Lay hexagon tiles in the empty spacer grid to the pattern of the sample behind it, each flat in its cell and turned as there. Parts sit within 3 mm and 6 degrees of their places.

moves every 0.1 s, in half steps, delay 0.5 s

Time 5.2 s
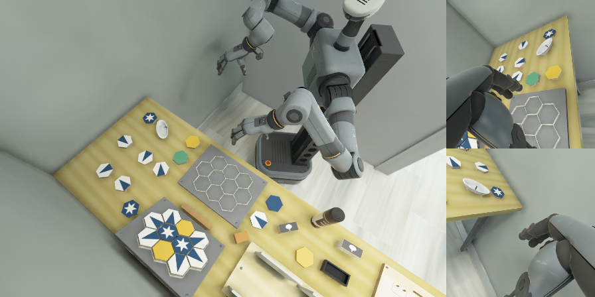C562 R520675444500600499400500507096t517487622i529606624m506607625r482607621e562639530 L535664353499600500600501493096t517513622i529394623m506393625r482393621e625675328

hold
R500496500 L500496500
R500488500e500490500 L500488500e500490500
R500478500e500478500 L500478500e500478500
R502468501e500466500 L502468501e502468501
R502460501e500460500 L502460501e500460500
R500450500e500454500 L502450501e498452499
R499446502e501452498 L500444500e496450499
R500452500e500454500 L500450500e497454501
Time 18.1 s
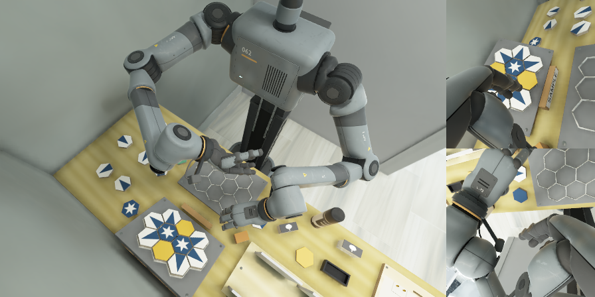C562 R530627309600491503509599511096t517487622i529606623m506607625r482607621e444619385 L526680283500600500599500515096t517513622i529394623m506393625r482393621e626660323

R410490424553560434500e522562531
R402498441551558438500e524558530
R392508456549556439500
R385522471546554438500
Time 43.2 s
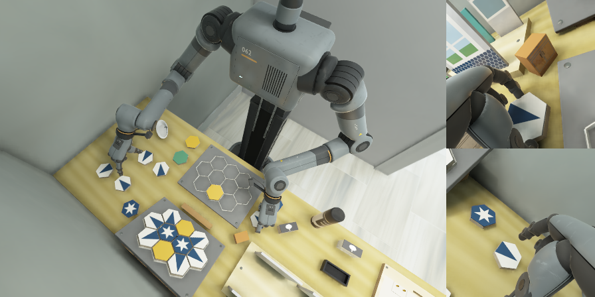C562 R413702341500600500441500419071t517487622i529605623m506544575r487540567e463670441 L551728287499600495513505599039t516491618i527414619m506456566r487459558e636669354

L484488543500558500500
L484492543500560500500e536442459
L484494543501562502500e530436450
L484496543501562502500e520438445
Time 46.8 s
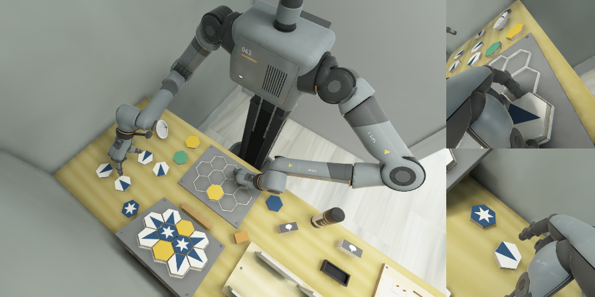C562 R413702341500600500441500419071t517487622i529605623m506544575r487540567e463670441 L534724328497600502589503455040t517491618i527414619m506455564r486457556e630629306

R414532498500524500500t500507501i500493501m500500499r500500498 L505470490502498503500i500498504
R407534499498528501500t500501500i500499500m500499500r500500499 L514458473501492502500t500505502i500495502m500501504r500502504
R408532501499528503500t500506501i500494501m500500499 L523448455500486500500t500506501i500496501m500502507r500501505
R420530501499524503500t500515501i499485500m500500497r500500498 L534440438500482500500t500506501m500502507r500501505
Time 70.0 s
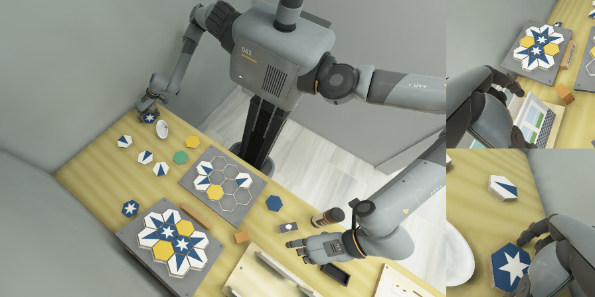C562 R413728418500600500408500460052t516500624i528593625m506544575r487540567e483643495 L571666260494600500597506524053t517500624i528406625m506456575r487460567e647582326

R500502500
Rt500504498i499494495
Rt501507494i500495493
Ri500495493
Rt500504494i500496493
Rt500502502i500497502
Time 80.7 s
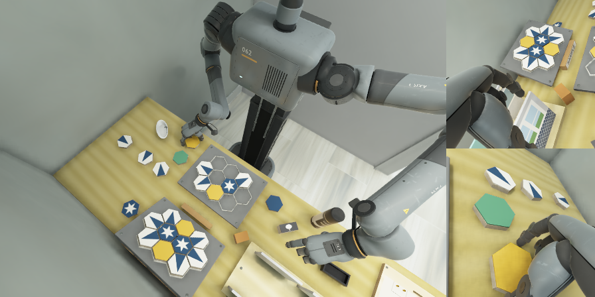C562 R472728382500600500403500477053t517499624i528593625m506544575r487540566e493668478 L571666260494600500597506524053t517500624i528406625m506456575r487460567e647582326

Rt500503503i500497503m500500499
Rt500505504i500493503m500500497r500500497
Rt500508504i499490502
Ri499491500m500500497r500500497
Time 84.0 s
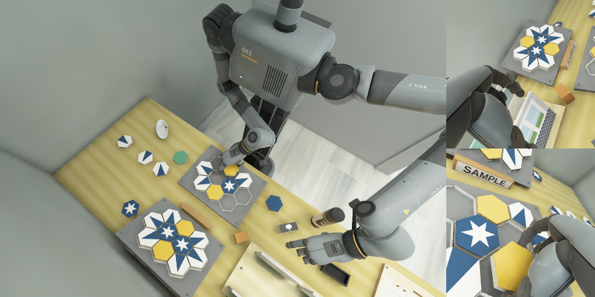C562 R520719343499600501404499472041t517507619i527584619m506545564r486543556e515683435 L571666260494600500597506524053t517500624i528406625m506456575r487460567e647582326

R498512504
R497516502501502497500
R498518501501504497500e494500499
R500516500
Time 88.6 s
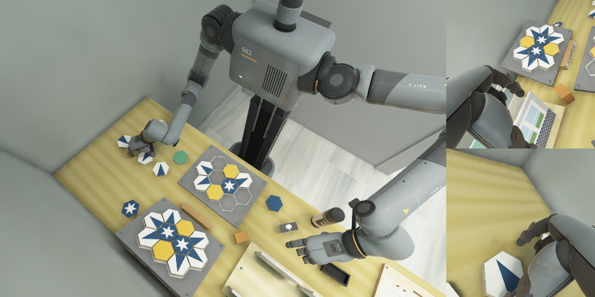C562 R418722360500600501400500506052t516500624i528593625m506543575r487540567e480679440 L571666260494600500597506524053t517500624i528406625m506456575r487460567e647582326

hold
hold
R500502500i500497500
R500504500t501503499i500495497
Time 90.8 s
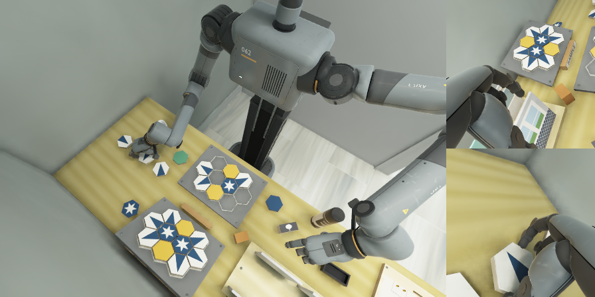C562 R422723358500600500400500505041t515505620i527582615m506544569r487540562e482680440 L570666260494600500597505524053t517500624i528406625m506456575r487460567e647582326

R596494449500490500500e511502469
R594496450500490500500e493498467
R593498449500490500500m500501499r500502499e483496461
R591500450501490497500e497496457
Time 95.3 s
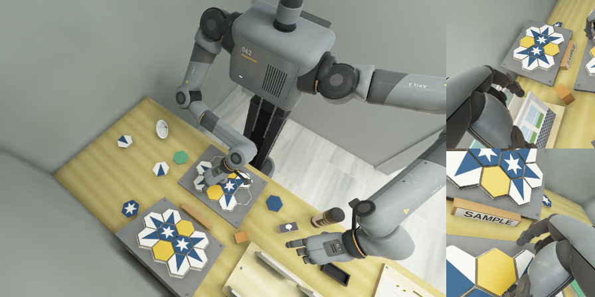C562 R500713321500600500406500466052t517499624i528593625m506544574r487541565e471670403 L571666260494600500597506524053t517500624i528406625m506456575r487460567e647582326

R393498494500482500500
R394498489500482500500
R395498483500484500500
R397500475500484500500
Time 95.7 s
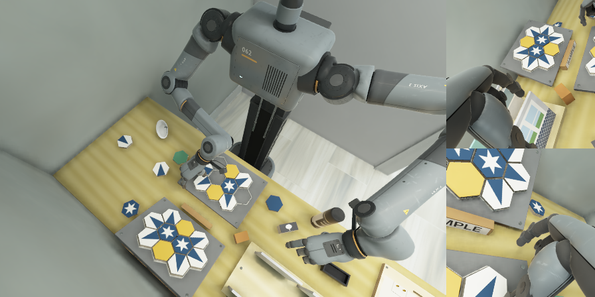C562 R480712326500600500410500456053t517499624i528593625m506544574r487540567e455664417 L571666260494600500597506524053t517500624i528406625m506456575r487460567e647582326

R398502469498484501500
R398504462498484501500e480468484
R403506455498484501500
R410508443500484500500
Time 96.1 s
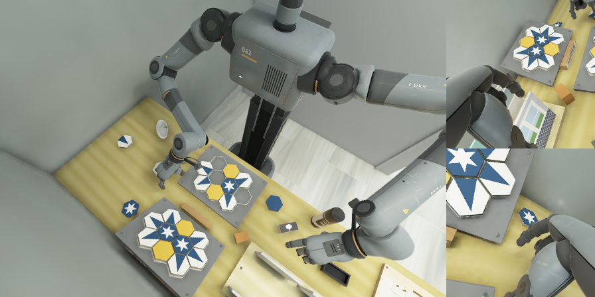C562 R454712325500600501418500443053t517499624i528593625m506544575r487540567e445655425 L571666260494600500597506524053t517500624i528406625m506456575r487460567e647582326

R420514437500486500500
R439520432498490501500
R458526437498492501500
R480530453
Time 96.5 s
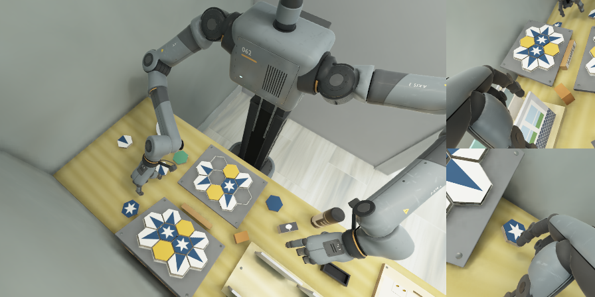C562 R432712318500600501425500433053t517499624i528593625m506544575r487540567e441648424 L571666260494600500597506524053t517500624i528406625m506456575r487460567e647582326

R493530474
R501520490
hold
hold
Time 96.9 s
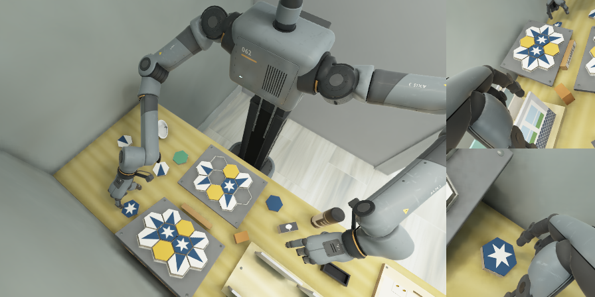C562 R415715306500600501433501426053t517499624i528593625m506544575r487540567e442646412 L571666260494600500597506524053t517500624i528406625m506456575r487460567e647582326

hold
R506514499
R508526497
R507532500
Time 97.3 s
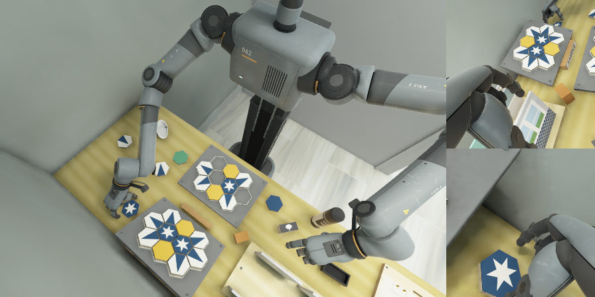C562 R412721299500600501434501425053t517499624i528593625m506544575r487540567e446647403 L571666260494600500597506524053t517500624i528406625m506456575r487460567e647582326

R501530502
R501524502
R501516502
R500508500
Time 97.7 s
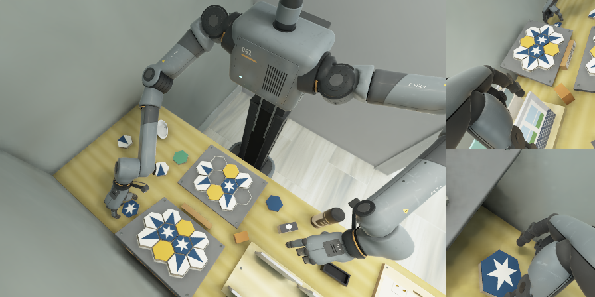C562 R412722299500600500434500425053t517499624i528593625m506544575r487540567e446648402 L571666260494600500597506524053t517500624i528406625m506456575r487460567e647582326

hold
R500500500
R500500500500502500500
hold
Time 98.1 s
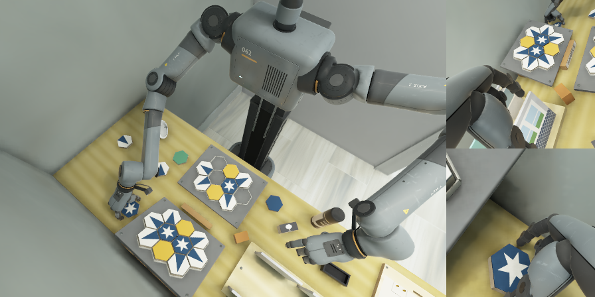C562 R413728299500600500434500425053t517499624i528593625m506544575r487540567e449650401 L571666260494600500597506524053t517500624i528406625m506456575r487460567e647582326

hold
Rt500502500i500498500
Rt500505498i500496498
hold
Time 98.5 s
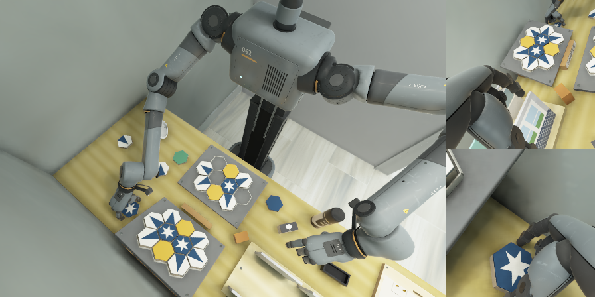C562 R413729299500600500434500425052t517499624i528593625m506544575r487540567e450651400 L571666260494600500597506524053t517500624i528406625m506456575r487460567e647582326

Rt500505495i500495494
Rt500505493i500495493
Rt500504493i500495493
R500500500t500503498i500499501
Rt500503503i499496503m500500499r500500499
Rt500506504i499492503m500500497r500500497
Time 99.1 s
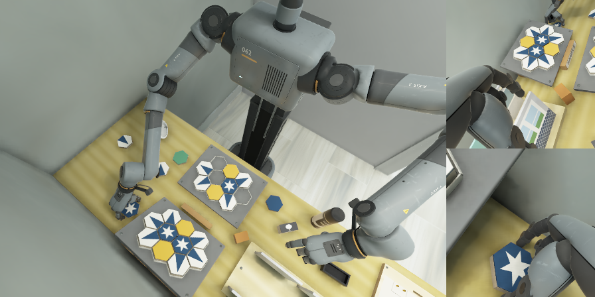C562 R413729299500600500433500425046t517504622i527589624m506544575r487540567e450651400 L571666260494600500597506524053t517500624i528406625m506456575r487460567e647582326

Rt500508503i499490500
Rt501509500i499491498m500500497r500500497
R501500502t501510499m500500497r500500497
Rm500500497r500500497
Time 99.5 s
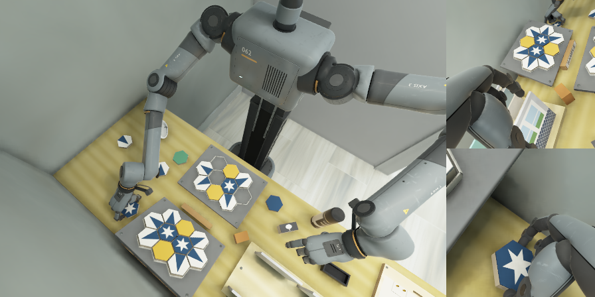C562 R413729299500600500433500425041t517507616i527586617m506544575r487540567e450651400 L571666260494600500597506524053t517500624i528406625m506456575r487460567e647582326

Rt502509499m500500497r500500497
R500500500
Rm500500497r500500497e496494498
hold
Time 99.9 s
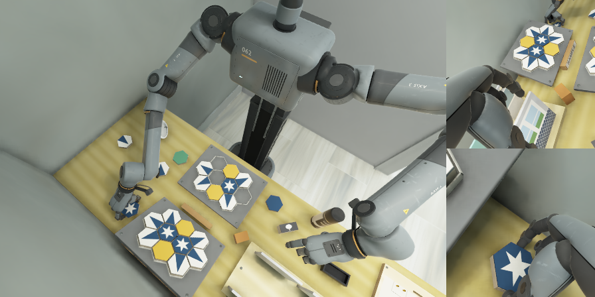C562 R413729299500600500433500425040t516507620i527584620m506544572r487540564e450651400 L571666260494600500597506524053t517500624i528406625m506456575r487460567e647582326

hold
R500500500t501507499m500500497r500501498
R500498500
R501486502
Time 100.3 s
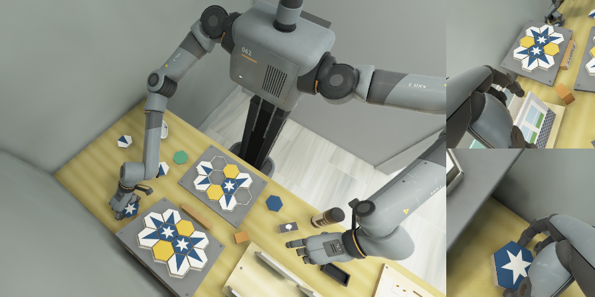C562 R413729299500600500433500425039t517509620i527586619m506544568r487540560e450651400 L571666260494600500597506524053t517500624i528406625m506456575r487460567e647582326

R500470504m500501499r500502499
R506454517500498500500
R513444532500496500500
R535448551500492500500
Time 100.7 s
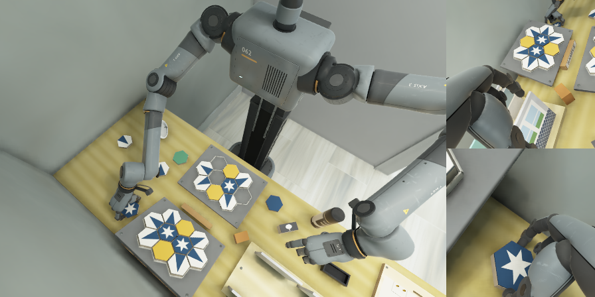C562 R413729299500600500433500425040t517509619i527586619m506544565r487541558e449650400 L571666260494600500597506524053t517500624i528406625m506456575r487460567e647582326

R556456564500488500500
R573470568502486499500e474486580
R583480561502486499500e482486570
R590488557502486499500e491492560
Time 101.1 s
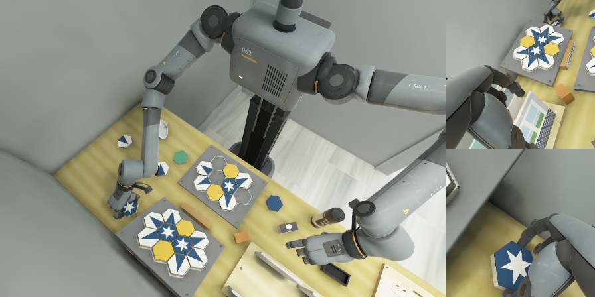C562 R414724300500600500434500425040t517509619i527586619m506545563r486543556e446648404 L571666260494600500597506524053t517500624i528406625m506456575r487460567e647582326

R594494552502484499500e497498552
R596496548501484497500e502502544
R597498545501484497500e505506535
R599498542502484499500e505508527
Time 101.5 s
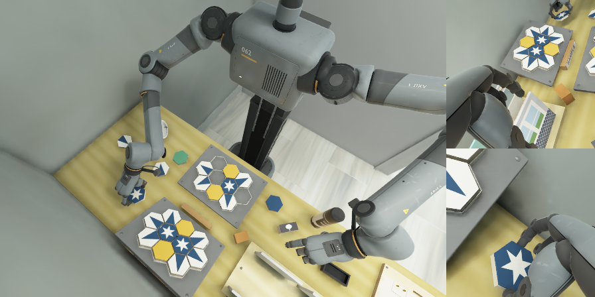C562 R424714312499600500440499420040t517509619i527586619m506545563r486543556e440646421 L570666260494600500597506524053t517500624i528406625m506456575r487460567e647582326

R597500538502484499500e508512521
R599502534500484500500e511516514
R601502529500486500500e513520506
R603504525502486499500
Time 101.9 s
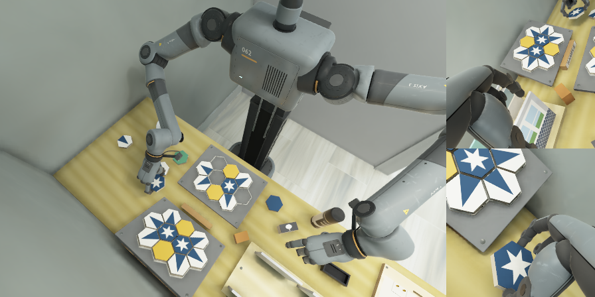C562 R443712323499600500449500414040t517509619i527586619m506545563r486543556e439645432 L571666260494600500597506524053t517500624i528406625m506456575r487460567e647582326

R604504520502484499500
R604508515500484500500
R601512507500486500500
R589520496502488499500e528536466
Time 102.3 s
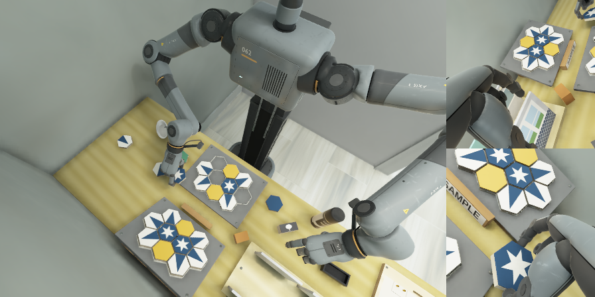C562 R465711332499600500459500409040t517509619i527586619m506545563r486543556e441648437 L571666260494600500597506524053t517500624i528406625m506456575r487460567e647582326

R572526488502490499500e526530462
R545530486499494498500
R520528490
R504518495
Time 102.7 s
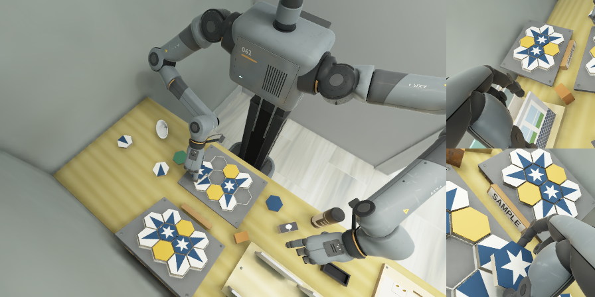C562 R487712336499600500469500405040t517509619i527586619m506545563r486543556e445655436 L571666260494600500597506524053t517500624i528406625m506456575r487460567e647582326

hold
R500500500500500500500
hold
R501500502498500501500
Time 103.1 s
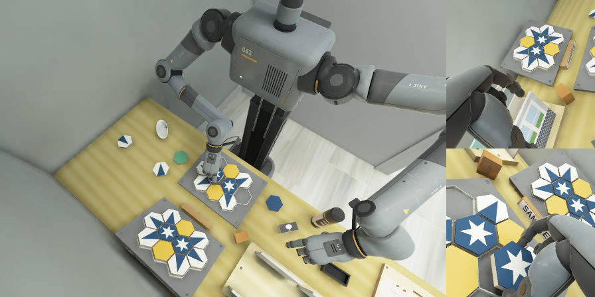C562 R502717334500600500476500403040t517509619i527586619m506545563r486543556e451662429 L571666260494600500597506524053t517500624i528406625m506456575r487460567e647582326

R503502505491502501500
R505506508484502501500
R503512508484502501500
R500514504487502501500
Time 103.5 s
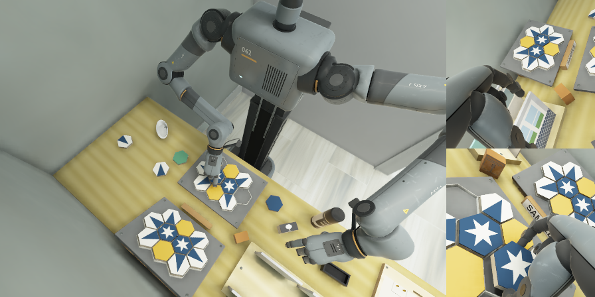C562 R503720334500600500476500403040t517509619i527586619m506545563r486543556e452663428 L571666260494600500597506524053t517500624i528406625m506456575r487460567e647582326

R501514502
R501512502
R500508500
R500504500498500501500
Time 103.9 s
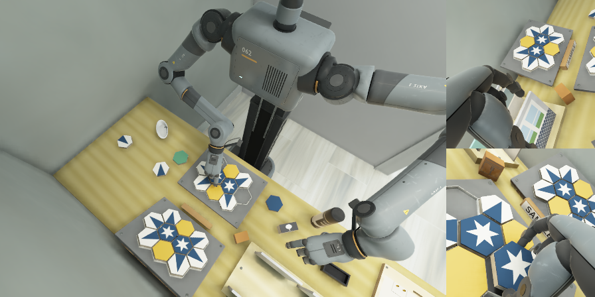C562 R504721334499600494475494403040t517508619i527586619m506545563r486543556e453664431 L571666260494600500597506524053t517500624i528406625m506456575r487460567e647582326

hold
hold
R500500500t501506500i499493500
R500498500t501502500i500498500
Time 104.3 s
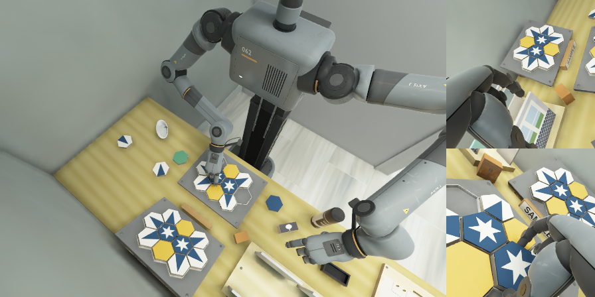C562 R504723335499599488474488404040t517508619i527586619m506545563r486543556e455665434 L571666260494600500597506524053t517500624i528406625m506456575r487460567e647582326

R500494500t500500501i500500501
R497488499504500500500t500499502i500501502
R492480498515502498500t500499504i500502504e486488478
R485474498524506497500t500499503i500500504e482484467
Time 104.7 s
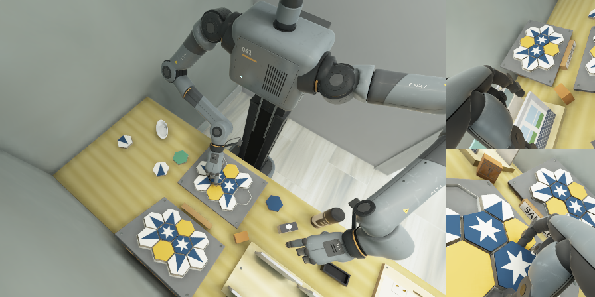C562 R504724335498599487474487404040t517508619i527585619m506545563r486543556e455665434 L571666260494600500597506524053t517500624i528406625m506456575r487460567e647582326

R462478503518512498500t500497502i500505503m500500502r500499502e483484487
R439484508506520499500t500496501i500505502m500500506r500499505e482482516
R415490515502528499500t500495501m500498507r500499505
R403492518500532500500t500496500m500499508r500499505
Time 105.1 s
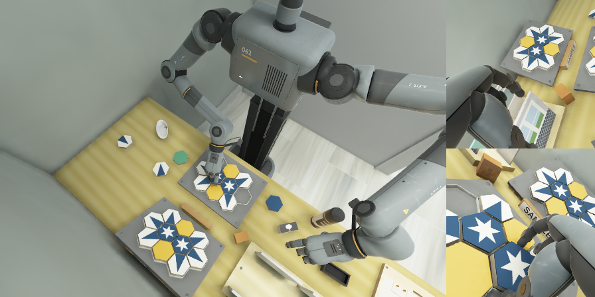C562 R503722335499599490474490404043t517506620i527587621m506545563r486543556e455665434 L571666260494600500597506524053t517500624i528406625m506456575r487460567e647582326

R396496518500534500500r500499505
R395498516500534500500m500500504r500499505e482474532
R396500515501534502500t500499500r500499504
R396500515499534503500m500500502
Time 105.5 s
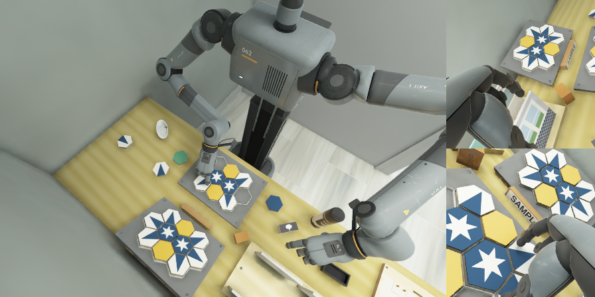C562 R494718336500600500463500407049t517503623i528593625m506545567r487542559e451661432 L571666260494600500597506524053t517500624i528406625m506456575r487460567e647582326

R396502515500534500500
R397502517500532500500e489480516
R406504516501530502500e489482509
R420506512499526503500
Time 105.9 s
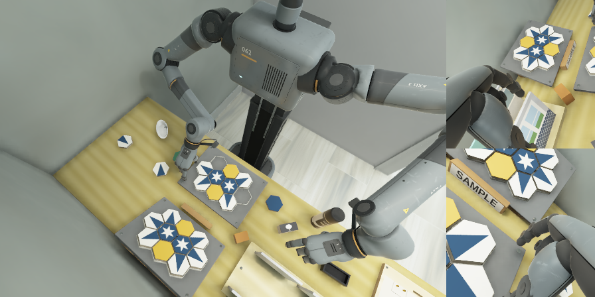C562 R471717340501600500441500419052t517500623i528593625m506543574r487541565e447656440 L571666260494600500597506524053t517500624i528406625m506456575r487460567e647582326

R445514506500518500500
R470518505500510500500
R488512503
hold
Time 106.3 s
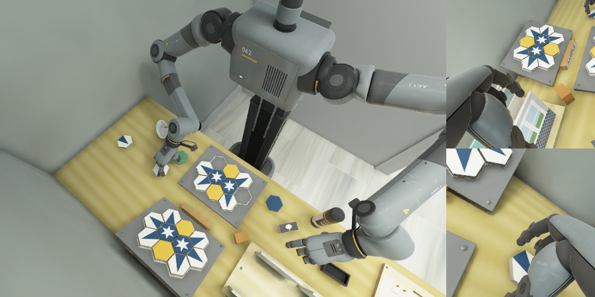C562 R449718343500600500424501436053t516499623i528593625m506543575r487540567e445652445 L571666260494600500597506524053t517500624i528406625m506456575r487460567e647582326

R500500500
hold
R500502500
R497512499500502500500
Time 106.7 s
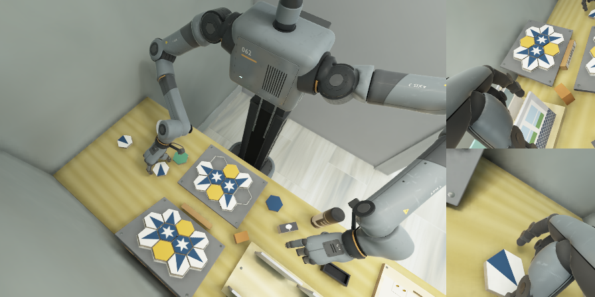C562 R439721345500600500416501445053t516499623i528593625m506543575r487540567e444651446 L571666260494600500597506524053t517500624i528406625m506456575r487460567e647582326

R497524499500504500500
R498528501
R500528500
R500522500
R500516500
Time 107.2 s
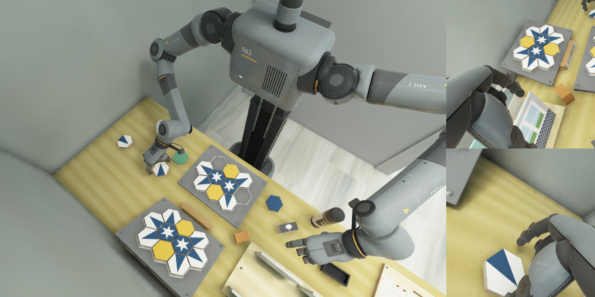C562 R439721345500600500416500445053t516499623i528593625m506543575r487540567e445651446 L571666260494600500597506524053t517500624i528406625m506456575r487460567e647582326

R500508500
hold
hold
hold
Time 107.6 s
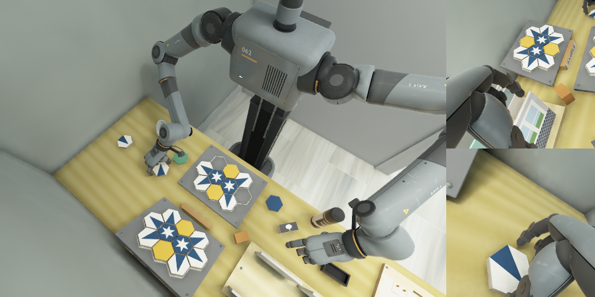C562 R438726345500600500416500447053t516499623i528593625m506543575r487540567e446654445 L571666260494600500597506524053t517500624i528406625m506456575r487460567e647582326

Rt500505498i499495498
Rt501506497
Rt500506496i499494496
Rt501506493i500494493
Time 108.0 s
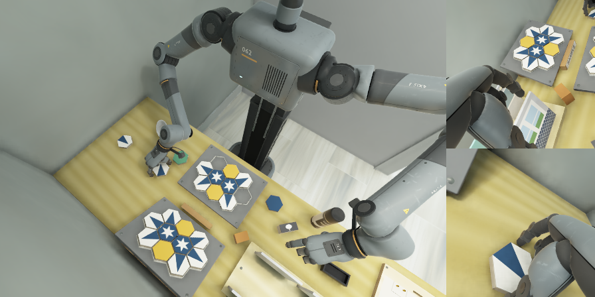C562 R438728345500600500415500447053t516499623i528593625m506543575r487540567e447655445 L571666260494600500597506524053t517500624i528406625m506456575r487460567e647582326

Rt500505493i500495493
R500498500t500504496i500498498
Rt500503503i500497503m500500499r500500499
Rt500505505i499492504m500500497r500500497
Rt500507504i499489502
Rm500500497r500500497
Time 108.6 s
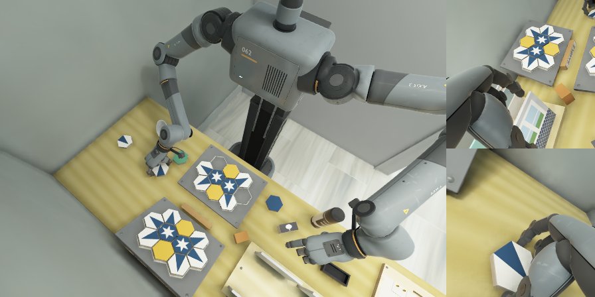C562 R438729345500600500415500447042t517506619i527587621m506543575r487540567e447655445 L571666260494600500597506524053t517500624i528406625m506456575r487460567e647582326

Rt501510498i499491498m500500497r500500497
Rm500500497r500500497
Rm500500497r500500497
Rt501506499m500500497r500500497
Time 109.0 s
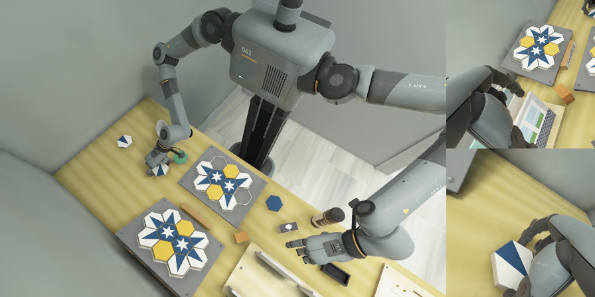C562 R438729345500600500416500447041t517508618i527586620m506544574r487540566e447655445 L571666260494600500597506524053t517500624i528406625m506456575r487460567e647582326

hold
Rm500500497r500501497
hold
hold
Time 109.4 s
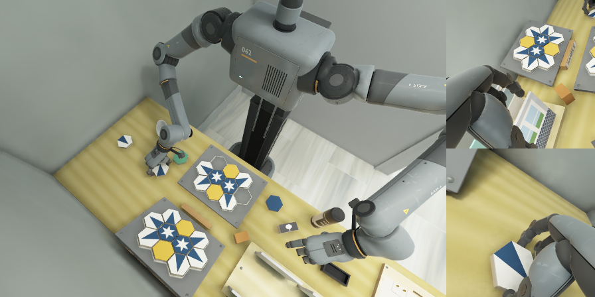C562 R438729345500600500416500447039t516510619i527586620m506544570r487540562e447655444 L571666260494600500597506524053t517500624i528406625m506456575r487460567e647582326

R503484501m500501498r500501499
R508468502500502500500
R528458504500504500500e493490504
R554458507500506500500
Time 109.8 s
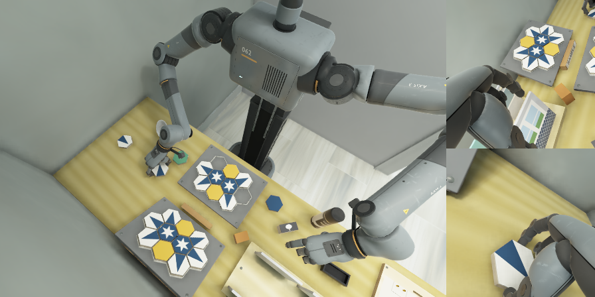C562 R438729345500600500416500447039t516510619i527587620m506544567r487541559e447655445 L571666260494600500597506524053t517500624i528406625m506456575r487460567e647582326

R582466510500510500500
R603480513500512500500
R612488513501512502500e532544480
R613494512503512501500e537546472
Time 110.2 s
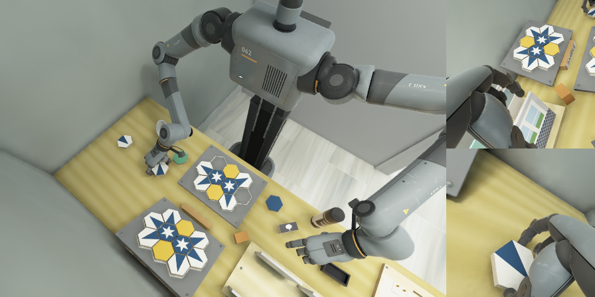C562 R439725345500600500415500447040t516509619i527587620m506544564r487542557e446654445 L571666260494600500597506524053t517500624i528406625m506456575r487460567e647582326

R611496511502514499500e545548470
R612498513500514500500e552550470
R612500513500512500500e558548468
R609502512500512500500e562544468
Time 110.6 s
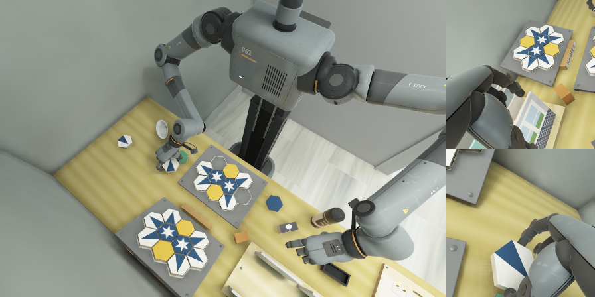C562 R455718347500600500412500453040t516509619i527586620m506545564r487542557e449658445 L571666260494600500597506524053t517500624i528406625m506456575r487460567e647582326

R602504512502512499500e561538469
R592506511502510499500
R564512507500506500500t502507499r500501500
R538516504500504500500
